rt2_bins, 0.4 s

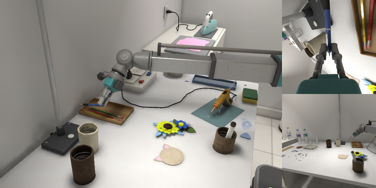R 942 376 98, 17 69 -70, -30 -64 -70, 9. Camera 476 1090 612, 34 -80 -49, -91 -40 2

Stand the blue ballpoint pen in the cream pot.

0 129 154 156 182 203 134 255
